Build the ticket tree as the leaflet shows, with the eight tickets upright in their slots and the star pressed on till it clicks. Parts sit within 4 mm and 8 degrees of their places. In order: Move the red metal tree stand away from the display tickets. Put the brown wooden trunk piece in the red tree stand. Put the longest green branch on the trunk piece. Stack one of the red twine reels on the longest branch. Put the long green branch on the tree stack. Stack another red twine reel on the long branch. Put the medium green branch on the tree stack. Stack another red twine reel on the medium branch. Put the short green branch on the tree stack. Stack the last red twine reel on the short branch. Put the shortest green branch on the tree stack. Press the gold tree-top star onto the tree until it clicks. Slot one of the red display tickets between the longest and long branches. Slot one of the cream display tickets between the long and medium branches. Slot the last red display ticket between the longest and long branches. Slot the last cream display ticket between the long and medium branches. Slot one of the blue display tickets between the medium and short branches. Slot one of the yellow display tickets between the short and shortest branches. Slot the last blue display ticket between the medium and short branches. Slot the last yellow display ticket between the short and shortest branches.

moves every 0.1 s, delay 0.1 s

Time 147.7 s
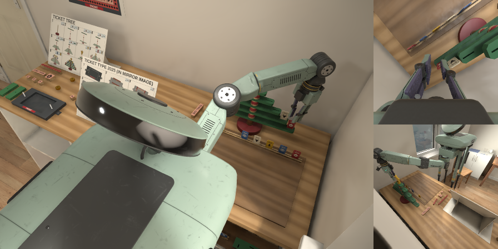C548 R609705447489599495447498585022e531664427

R502506492500481499500
R502506493500481499503
R501506493500481499500
R501506492500481499504
R501506492501480499500
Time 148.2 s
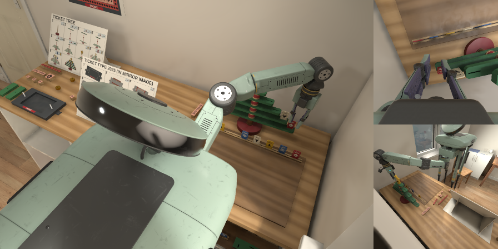C548 R610709443493599492420499560026e528664429

R502506492501480499500
R502506493501481499500
R502506493500481500500
R502506492500481500500
R502506492501481500503
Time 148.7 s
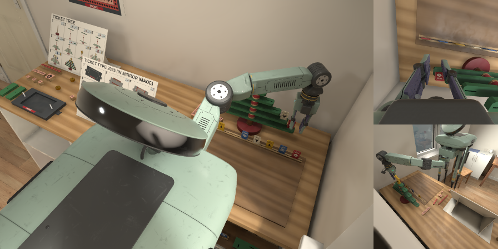C548 R611712439497600492404499527026e525663430

R502506493501481500500
R501505493501481500500
R501506493501480500500
R502506493501480501500
R502506492501481501500e500504502
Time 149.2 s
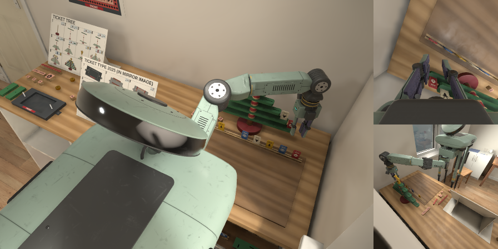C548 R612716435499600494401498487029e523661430

R502506492501481500500e499506504
R501506493501480500503
R502506492501481501500e500502500
R502506492501481501500e501507502
R502506492501481500500e500507503
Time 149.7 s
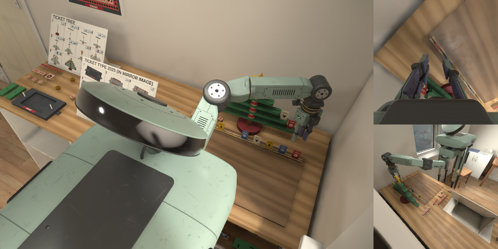C548 R613719431500600496410498456032e523664431

R501506493501480500500
R502506493502481501500
R502506492502481501500
R502506492501481500503
R501506493501481500500
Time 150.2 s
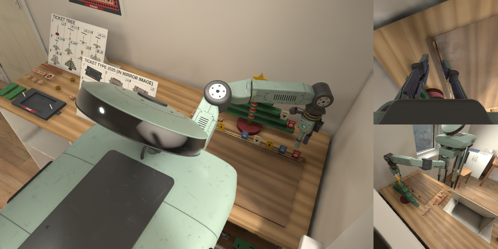C548 R614722426500600499435499424035e524663430

R501505493501482500503
R501505494501484500500
R501503496500490500500
R501501498500495500500
R500500500
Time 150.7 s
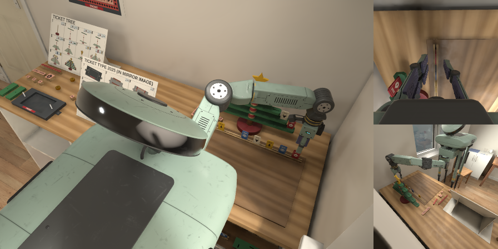C548 R615724424500600500452500412036e524662430

hold
hold
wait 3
R496511502500500500480
R493521504
R494525504
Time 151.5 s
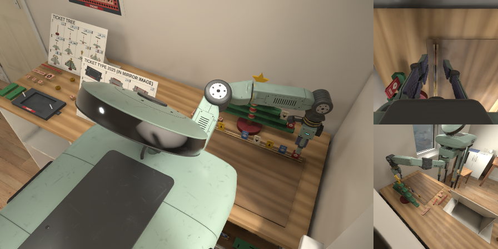C548 R613729425500600500452500412029e523663431

R498522501
R499518499
R500512500
R500506501
hold
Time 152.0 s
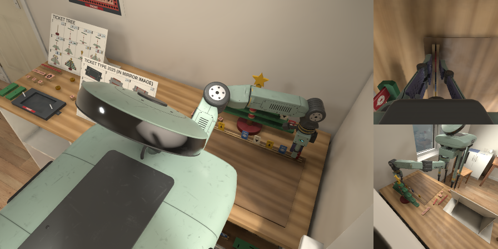C548 R613737425500600500452500412016e523667432

hold
R500499500500500501484
hold
R500500500
hold
hold
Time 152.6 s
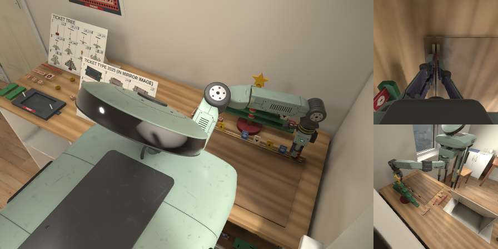C548 R612737425499600500452500412002e523667432

hold
hold
hold
hold
hold
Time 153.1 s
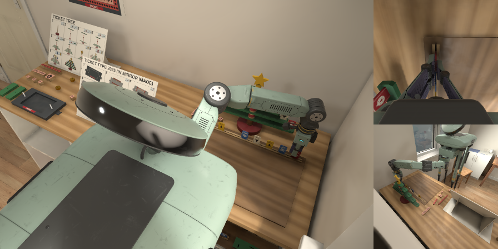C548 R612737425499600500452500412002e523667432

R500492500
R499483500
R492473501
R483470504
R467479508e467496511
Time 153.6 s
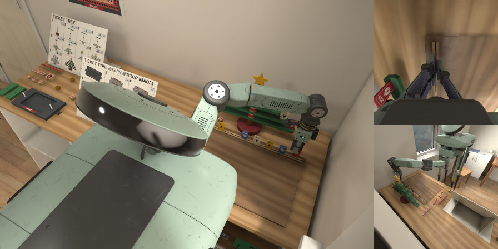C548 R610728426500600500452500412002e519661432

R454490511e454504517
R449497516499499500500e449502514
R450497519e450497508
R451495523e452498505
R453494527
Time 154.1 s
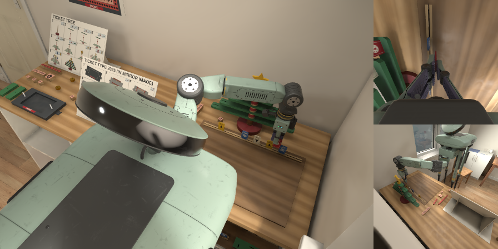C548 R586723434501600500452500412002e493661438

R454493531500499501500
R457492532
R458491535
R460490537
R462490538
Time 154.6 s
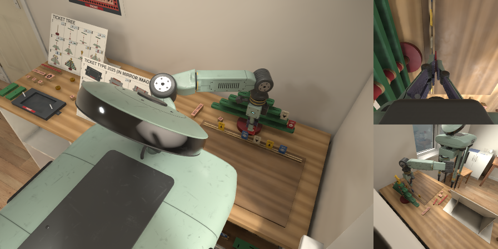C548 R562719451500600500453500412002e471660436

R463490538500499501500e476504496
R464489538
R463489539
R464489539500499500500
R466490541
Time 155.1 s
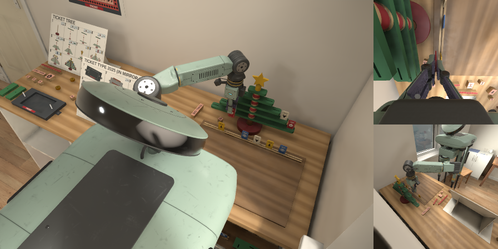C548 R540712474500600499454499411002e460662434

R470491543
R476494544
R488503538501499501500
R499512529
R504517517
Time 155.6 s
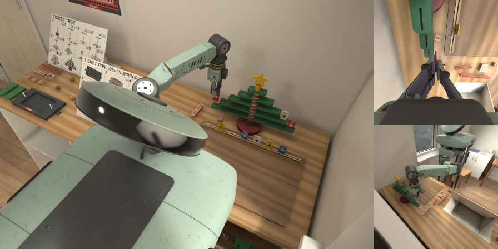C548 R530711494500600498455499410002e464665436

R503518507
R502516501
R501512499
R500507499
hold
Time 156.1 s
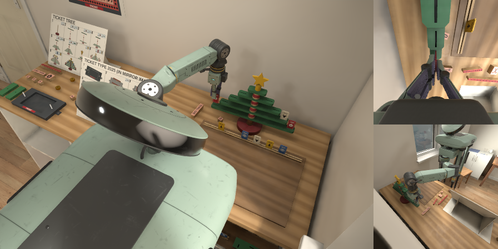C548 R531719497499600500456499410002e463668437

hold
R501500500
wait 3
R502503499
R504506498501500500500
R504507499
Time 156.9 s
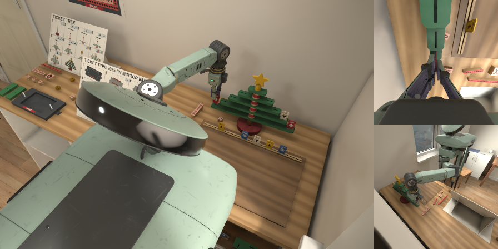C548 R531720496499600500455500410002e464668438

R502506500
R501505500
hold
R499502500
R498502500
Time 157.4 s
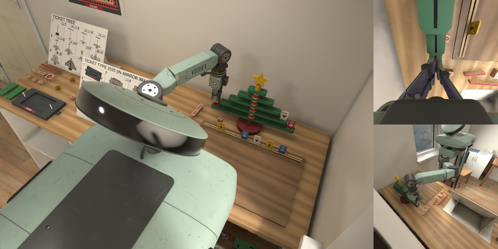C548 R532722496499600501456500410002e463669438

R499503500
R501502500
hold
hold
R500500500
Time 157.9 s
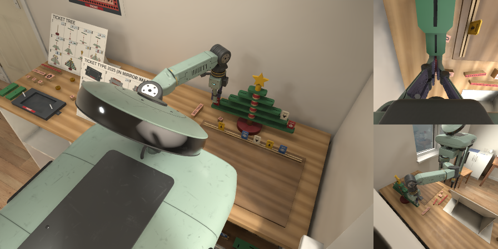C548 R532723496499600501456500410002e463670438

hold
hold
R500500500500500500510
hold
hold
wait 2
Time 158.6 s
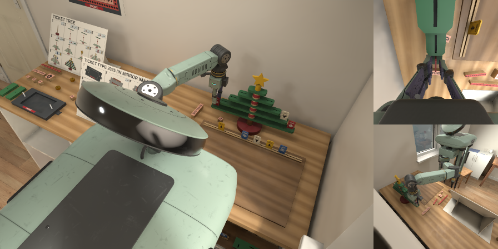C548 R532723496499600501455500410016e463670438

hold
R500493500
R500480500
R500468499
R500462498
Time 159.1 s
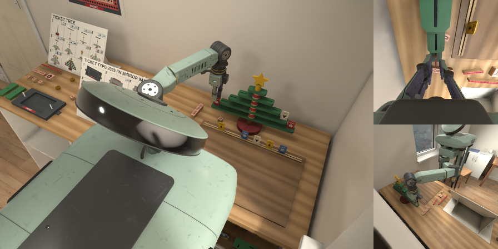C548 R532715496500600501455500410016e464666437

R501469488499500499503
R502485470499501498500
R508498458499501497505e478498492
R517506456498501497500
R526511459497501497504
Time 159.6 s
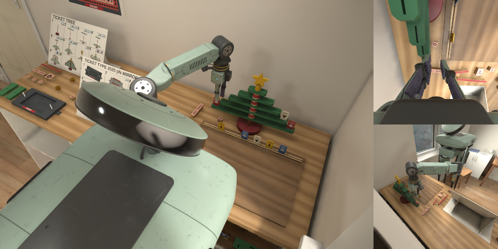C548 R536708480503600500454501411021e458662433

R532513462497501497500
R535514464497501496504
R537515467497501496500
R539515469498501496503
R539515470498501497500
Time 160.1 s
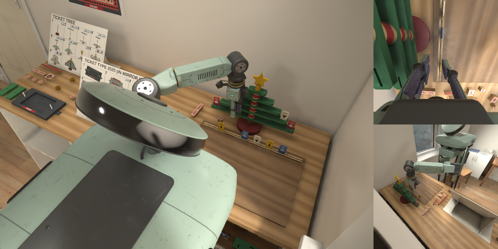C548 R556716460510599495453500412031e463664436

R539515471498501497503e522509509
R539515471498501496500e523510509
R535513474498501496500e521508507
R529511478e519506505
R520507485499500498500
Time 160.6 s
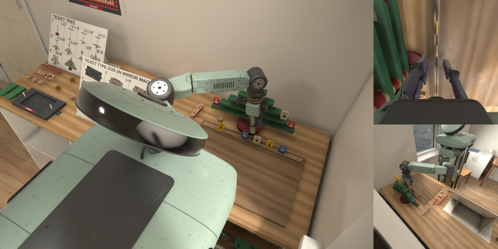C548 R574723447514599492451500413034e476668440

R510503493
hold
R499500501
hold
hold
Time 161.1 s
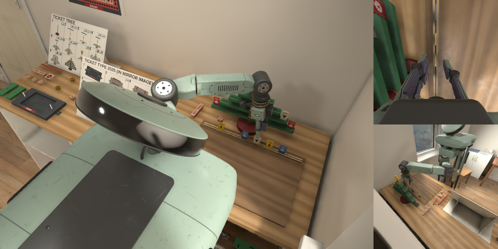C548 R576724445515598492452500413034e477668440

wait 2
R496511502500500500481
R493521504
R494525504
R497524502
R499519500
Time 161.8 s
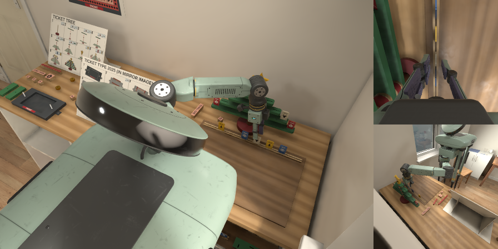C548 R574734447515598491451500413015e475673441

R500512500
R500506500
hold
hold
R500499500500500500485
hold
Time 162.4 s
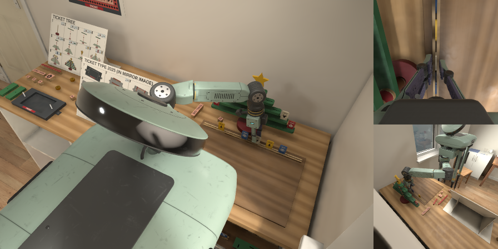C548 R574737447515598492452500413015e475674441

R500500500
hold
hold
hold
hold
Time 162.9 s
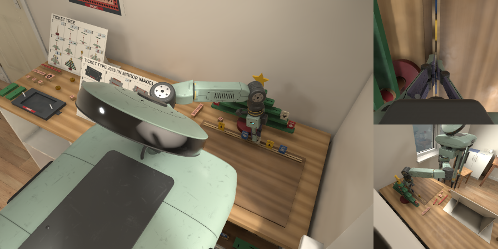C548 R574737447515598492452500413002e475674441

hold
hold
hold
R500492500
R499483500
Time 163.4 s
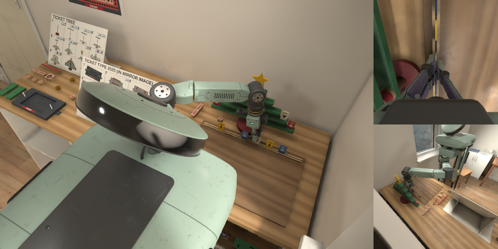C548 R574736447515598491452500413002e475674441

R496473503
R492466508
R482465516
R473468523500499500500
R468472528
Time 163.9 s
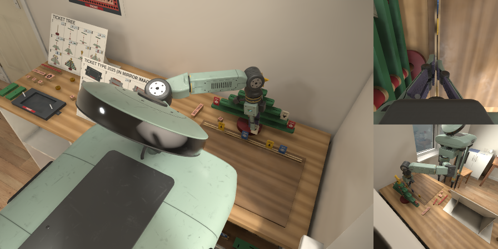C548 R564717455516598492452500412002e469667438

R465473530500499501500e479495493
R465474532500499501500e483497494
R467476533500499501500
R469477535500498501500
R471479538
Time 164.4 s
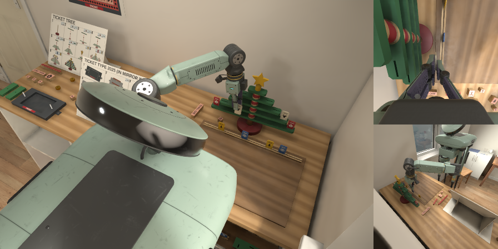C548 R548705471515598492454500411002e460664435

R475483542500499500500
R481489543501499500500
R489500537
R495511528501499501500
R499517516
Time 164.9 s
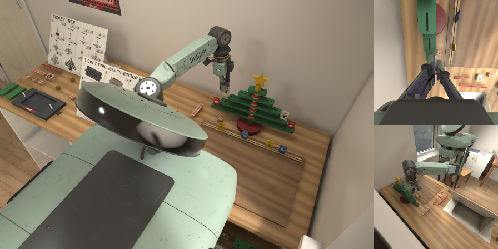C548 R539702491515598492456499410002e465665437

R500518506
R500515501
R500511500
R500507500
hold
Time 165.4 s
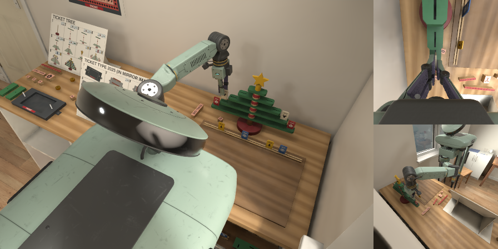C548 R539709492515599493456500410002e464668438

hold
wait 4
R503504500
R504507499500500499500
R503508499
R501507500
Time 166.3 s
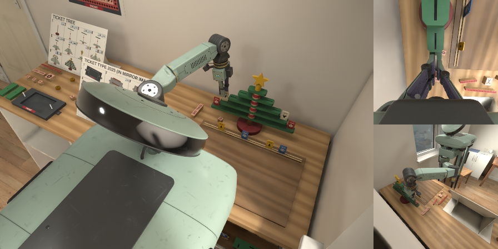C548 R540711492516598492456500410002e464669438

R501505501
hold
R500502500
R499503499
hold
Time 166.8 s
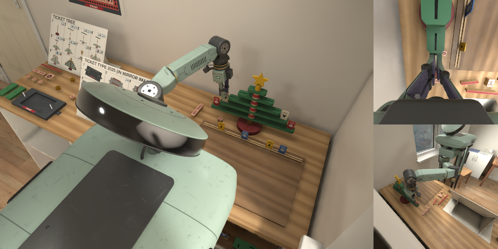C548 R540713492516598493456500410002e464670438

R500502500
R501501500
hold
hold
R500497500
R500494500
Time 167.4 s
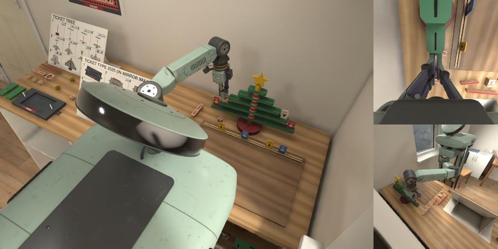C548 R540713492516598493456500410002e464670438

R500491500
R500490500
R500493500
hold
hold
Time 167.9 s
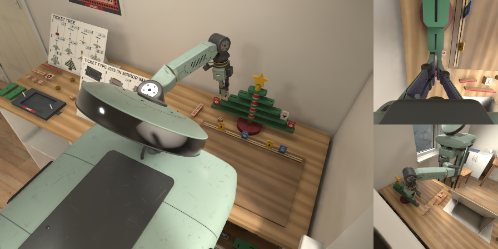C548 R540709492516598493456500410002e465668438

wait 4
R500503500
R499506501
R499507501
R500506500
R501504500
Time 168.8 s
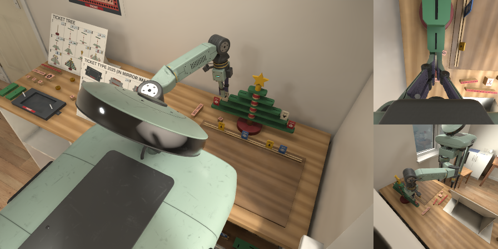C548 R540712492516598492456500410002e464670438

hold
R499502500
R498503500
R499503500
R501502500
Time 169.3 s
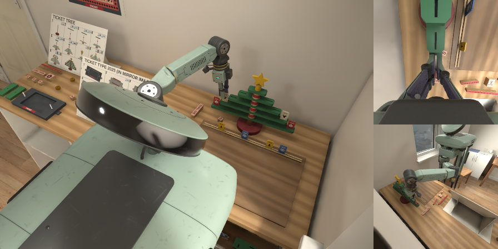C548 R540713492516598492456500410002e464670438

R501501500500500501500
hold
hold
R500499500500500500510
hold
